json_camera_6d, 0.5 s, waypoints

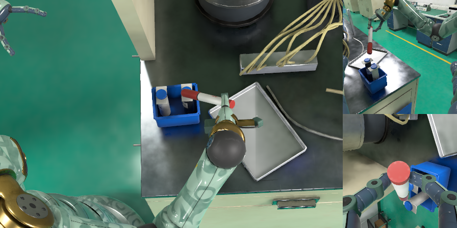R 110 -19 1137, 9 -46 88, 16 88 45, 12, tips 0 -11 96, 0 11 96. L -283 -160 1120, 81 55 -21, -58 79 -18, 83, tips 0 50 96, 0 -49 97. Camera 1260, -8 -36 -93
{"right": {"position": [0.110, -0.019, 1.137], "rotation": [0.983, -0.101, -0.154, 0.161, 0.880, 0.448], "gripper": 0.012, "thumb": [0.000, -0.011, 0.096], "index": [0.000, 0.011, 0.096]}, "left": {"position": [-0.283, -0.160, 1.120], "rotation": [-0.062, -0.268, -0.961, -0.582, 0.792, -0.184], "gripper": 0.083, "thumb": [0.000, 0.050, 0.096], "index": [0.000, -0.049, 0.097]}}

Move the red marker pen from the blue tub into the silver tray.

{"right": {"position": [0.148, 0.014, 1.169], "rotation": [0.903, 0.414, 0.116, -0.424, 0.816, 0.394], "gripper": 0.000, "thumb": [0.000, 0.000, 0.091], "index": [0.000, -0.006, 0.088]}, "left": {"position": [-0.284, -0.160, 1.120], "rotation": [-0.063, -0.268, -0.961, -0.582, 0.792, -0.183], "gripper": 0.083, "thumb": [0.000, 0.050, 0.096], "index": [0.000, -0.049, 0.097]}}
